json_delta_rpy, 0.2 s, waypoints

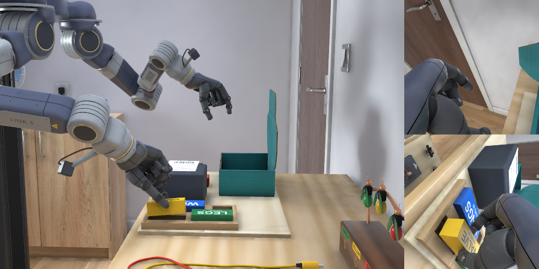R 401 -328 58, 64 -7 -76, 0 99 -10, 13, tips 15 27 124, 15 64 125, 7 45 63, -10 42 56, -22 42 51. L 503 166 182, 33 -16 -93, -74 -65 -15, 40, tips 15 -9 125, 15 -84 125, 6 -44 75, -10 -40 66, -22 -39 60. Base. Camera 524 -1268 347, -5 99 -16, 100 5 0

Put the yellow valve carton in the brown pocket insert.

{"right": {"position": {"x": -0.2, "y": 4.0, "z": -6.0}, "grip": 0.00, "thumb": {"thumb_x": 1.4, "thumb_y": 14.8, "thumb_z": -3.9}, "index": {"index_x": 2.0, "index_y": -14.7, "index_z": -4.9}, "middle": {"middle_x": 0.0, "middle_y": 0.1, "middle_z": 0.1}, "ring": {"ring_x": 0.7, "ring_y": -0.8, "ring_z": 0.7}, "little": {"little_x": 1.1, "little_y": -1.7, "little_z": 1.6}}, "left": {"position": {"x": 0.3, "y": 0.6, "z": -0.2}, "rotation": {"roll": -0.4, "pitch": 0.1, "yaw": -0.7}, "thumb": {"thumb_x": 0.0, "thumb_y": -0.5, "thumb_z": -0.6}, "index": {"index_x": 0.2, "index_y": 0.1, "index_z": 0.0}, "middle": {"middle_x": 0.5, "middle_y": 0.2, "middle_z": -0.4}, "little": {"little_x": 0.3, "little_y": -0.1, "little_z": -0.4}}, "base": {"forward": 0.3, "left": 0.3, "turn_left": 0.0}}
